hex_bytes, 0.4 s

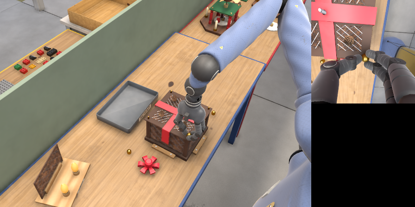R 156 976 779, 0 100 0, 85 0 -52, 5, tips 0 -14 175, 15 16 178, -15 13 176. Base. Camera 1161, 2 72 70, 100 -2 0

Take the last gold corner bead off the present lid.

72A7F4644800800800FFF8007B182980083E82180083B81C800800800
